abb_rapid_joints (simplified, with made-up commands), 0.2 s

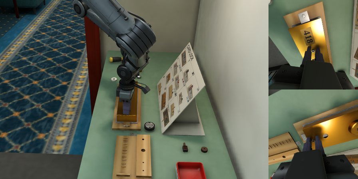R joints 50 18 -118 87 -47 -36 -16, 251 -82 71, 0 -1 -100, 16 99 0, 16. L joints -9 19 -37 92 -30 -70 131, 251 115 71, 0 -1 -100, 89 -46 0, 16. Torso joints 741. Base. Camera 288 -1109 849, -1 84 -54, 100 2 2
T_ROB_R: MoveAbsJ [50.1,17.9,-117.8,87.2,-46.7,-35.9,-16.0], v10, fine, tool0;
T_ROB_R: g_MoveTo 15.7;
T_ROB_L: MoveAbsJ [-9.4,18.8,-36.7,91.8,-29.5,-70.2,130.5], v10, fine, tool0;
T_ROB_L: g_MoveTo 15.7;
Set_torso [741.4];
Set_base [0.0,0.0,0.0];

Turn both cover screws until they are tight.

T_ROB_R: MoveAbsJ [54.3,15.2,-124.4,87.8,-44.1,-33.0,-31.0], v150, fine, tool0;
T_ROB_R: g_MoveTo 0.0;
T_ROB_L: MoveAbsJ [-13.0,16.2,-33.5,92.9,-20.3,-71.6,138.4], v80, fine, tool0;
T_ROB_L: g_MoveTo 0.0;
Set_base [0.1,0.0,0.0];
